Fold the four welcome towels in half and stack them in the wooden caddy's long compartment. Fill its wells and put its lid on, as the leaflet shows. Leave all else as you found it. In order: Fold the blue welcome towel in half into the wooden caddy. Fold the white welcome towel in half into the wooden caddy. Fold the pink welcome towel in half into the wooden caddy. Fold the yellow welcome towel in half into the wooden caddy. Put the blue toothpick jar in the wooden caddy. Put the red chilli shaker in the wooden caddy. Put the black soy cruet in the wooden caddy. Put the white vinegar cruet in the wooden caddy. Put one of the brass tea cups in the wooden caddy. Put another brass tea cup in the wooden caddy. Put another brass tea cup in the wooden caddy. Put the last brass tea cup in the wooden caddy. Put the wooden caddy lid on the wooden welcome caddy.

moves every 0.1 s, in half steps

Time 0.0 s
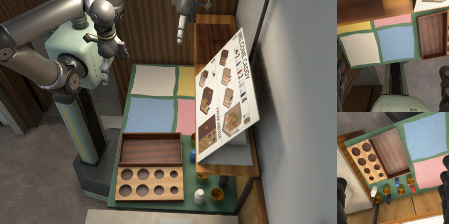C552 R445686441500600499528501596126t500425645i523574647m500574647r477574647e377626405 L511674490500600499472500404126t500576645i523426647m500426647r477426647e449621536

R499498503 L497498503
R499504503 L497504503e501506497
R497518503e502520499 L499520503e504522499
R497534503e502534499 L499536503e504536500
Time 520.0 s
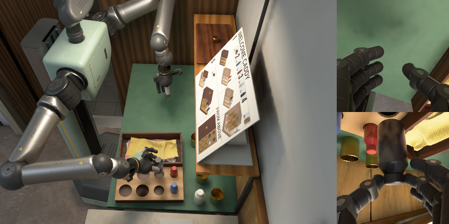C552 R482776396554568549433500574024t500480646i523532646m500522647r477532646e368718353 L491774494500600500532500405026t500522645i523479647m500479647r477479646e493679564

R498534501
R498532501
R497526503
R497518503
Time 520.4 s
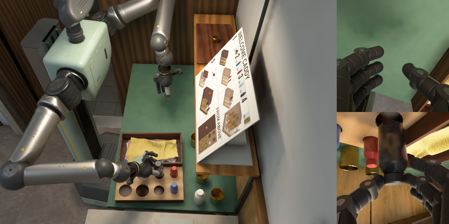C552 R482784396554568549433500574024t500480646i523532646m500522647r477532646e369718352 L491774494500600500532500405026t500522645i523479647m500479647r477479646e493679564

R498508501
hold
hold
hold
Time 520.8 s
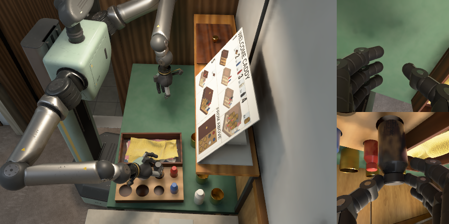C552 R482785396554568549433500574024t500480646i523532646m500522647r477532646e369718352 L491774494500600500532500405026t500522645i523479647m500479647r477479646e493679564

R501498504
R503500503
R501502504
R501504504
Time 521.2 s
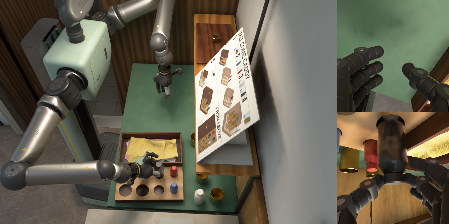C552 R483786396554568549433500574024t500480646i523532646m500522647r477532646e370718352 L491774494500600500532500405026t500522645i523479647m500479647r477479646e493679564

R499504503
R499504503
R499506503
R499508503
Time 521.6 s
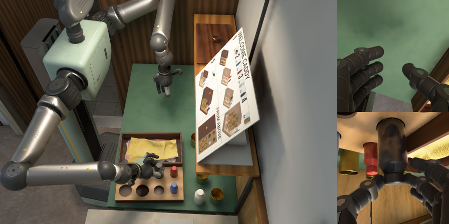C552 R483787397554568549433500574024t500480646i523532646m500522647r477532646e371718352 L491774494500600500532500405026t500522645i523479647m500479647r477479646e493679564

R498508501
R498506501
R499506503
R497506503
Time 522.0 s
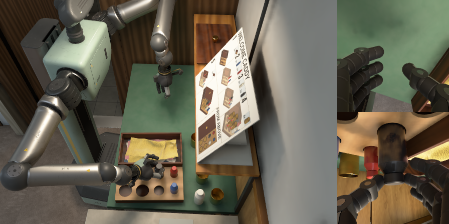C552 R483789396554568549433500574024t500480646i523532646m500522647r477532646e371717352 L491774494500600500532500405026t500522645i523479647m500479647r477479646e493679564

R496508501
R498508501
R499506503
R499506503
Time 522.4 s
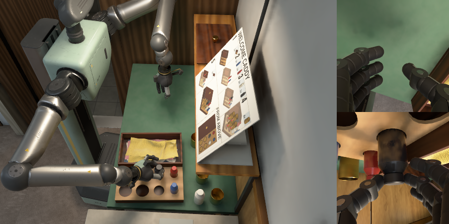C552 R483792397554568549433500574024t500480646i523532646m500522647r477532646e372717352 L491774494500600500532500405026t500522645i523479647m500479647r477479646e493679564

R498506501
R498506501
R499496503
hold
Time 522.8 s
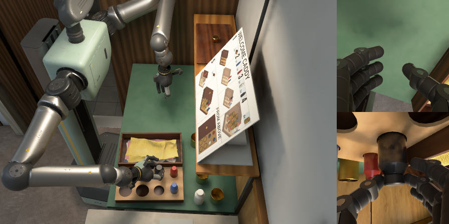C552 R483793396554568549433500574024t500480646i523532646m500522647r477532646e372717352 L491774494500600500532500405026t500522645i523479647m500479647r477479646e493679564

R499496503
hold
hold
hold
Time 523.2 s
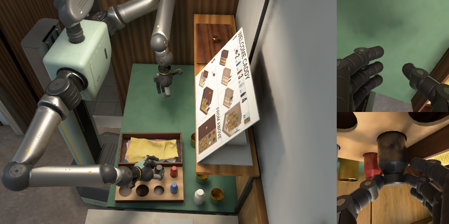C552 R483792397554568549433500574024t500480646i523532646m500522647r477532646e372717352 L491774494500600500532500405026t500522645i523479647m500479647r477479646e493679564

Rt500493500i500505500m500505500r500504500
Rt500494499
Rt500495498i500504500
Rt500494499m500505500
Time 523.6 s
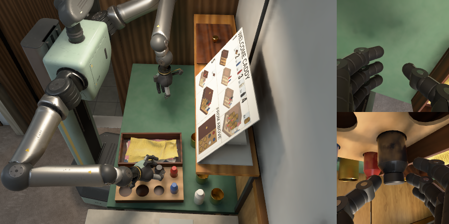C552 R483792397554568549433500574034t500475645i523536646m500526647r477535646e372717352 L491774494500600500532500405026t500522645i523479647m500479647r477479646e493679564

Rt500492499m500505499
Rt500492500
Rt500495500m500505499
Rm500505500
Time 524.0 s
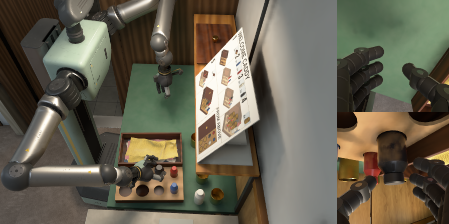C552 R483792397554568549433500574046t500468645i523536646m500531646r477536646e372717352 L491774494500600500532500405026t500522645i523479647m500479647r477479646e493679564

hold
hold
R496488501t500496500i500499500r500499500
R496476501
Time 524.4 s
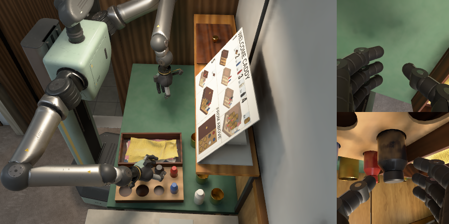C552 R483791396554568549433500574050t500466645i523536646m500534647r477536646e372717352 L491774494500600500532500405026t500522645i523479647m500479647r477479646e493679564

R496464501t500497500
R496458500i500499500r500499500
R499460496499506503500
R505470492496512506500
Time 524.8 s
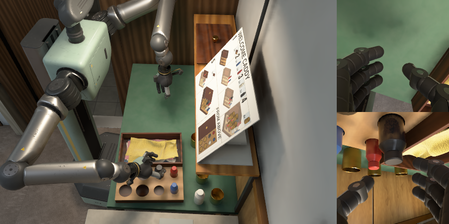C552 R483783395555570547435500576052t500465645i523535646m500534647r477535646e369717352 L491774494500600500532500405026t500522645i523479647m500479647r477479646e493679564

R521476481494518507500
R533480473495522508500
R542484465495524510500
R552488461495524508500
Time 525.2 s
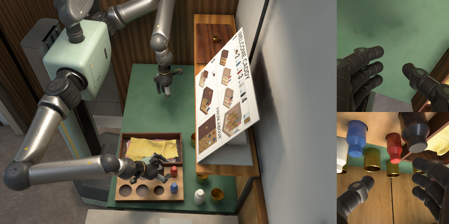C552 R491780388557575535449499586052t500465645i523535646m500534647r477535647e375716351 L491774494500600500532500405026t500522645i523479647m500479647r477479646e493679564

R553490465495524508500
R550492468493524509500
R545496472495524510500
R543498477497526510500
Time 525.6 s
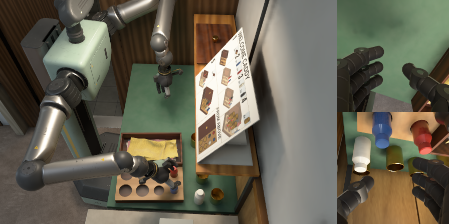C552 R502779380556580521465499594052t500465645i523535646m500534647r477535647e387712350 L491774494500600500532500405026t500522645i523479647m500479647r477479646e493679564

R541504478497526510500
R539508479497524510500e558482502
R540510481499524509500e562482505
R539512483498524507500e560482507
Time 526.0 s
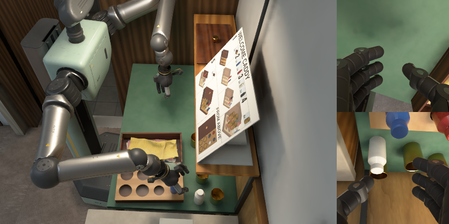C552 R511781375554584510483499599052t500464645i523535646m500534647r477535647e399708350 L491774494500600500532500405026t500522645i523479647m500479647r477479646e493679564

R539516483496526508500
R539518483497526510500
R534522487499522509500
R529520491498518507500
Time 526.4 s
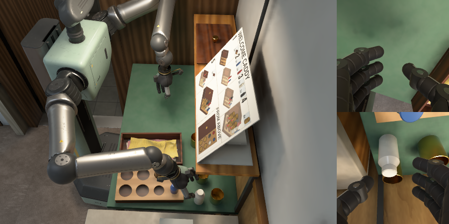C552 R519786372549587500501500600052t500464645i523535646m500534647r477535647e412706352 L491774494500600500532500405026t500522645i523479647m500479647r477479646e493679564

R521514494498514505500
R514508497499510503500
R506504500
R500500500500502500500
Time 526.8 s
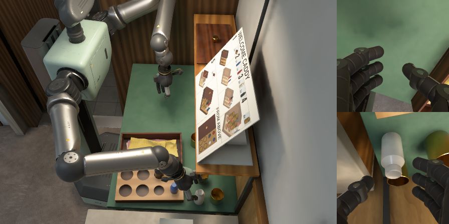C552 R522789370547588497507500600052t500464645i523535646m500534647r477535647e418706354 L491774494500600500532500405026t500522645i523479647m500479647r477479646e493679564

hold
hold
R500500504t500502500i500498500m500498500r500498500
R501502504t500501500i500499500m500499500r500499500
R505506502t500505500i500498500m500497500r500498500
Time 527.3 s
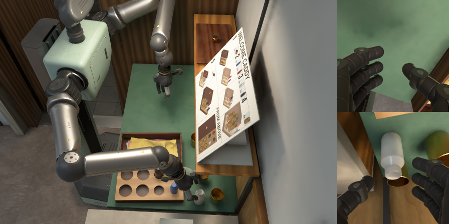C552 R523789370547588496507500600051t500465645i523534646m500534647r477534647e419706354 L491774494500600500532500405026t500522645i523479647m500479647r477479646e493679564

R507510502t500501500m500499500
R509514501t500502500m500499500
R511514500t500506499i500496500m500496500r500496500
R511512500t500501500i500499500m500499500r500499500
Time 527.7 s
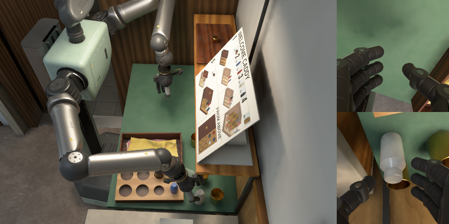C552 R525792370547588496507500600047t500468645i523533647m500532647r477532647e421707355 L491774494500600500532500405026t500522645i523479647m500479647r477479646e493679564

R509510501i500499500m500499500r500499500
R505508502t500498501
R503504501t500498500
hold
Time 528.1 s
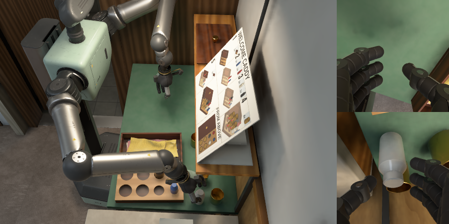C552 R527795370547588497507500600045t500468645i523531647m500531647r477531647e423708356 L491774494500600500532500405026t500522645i523479647m500479647r477479646e493679564

R499498503t500499500
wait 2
Rt500508500m500495500
hold
Rt500508500m500495500
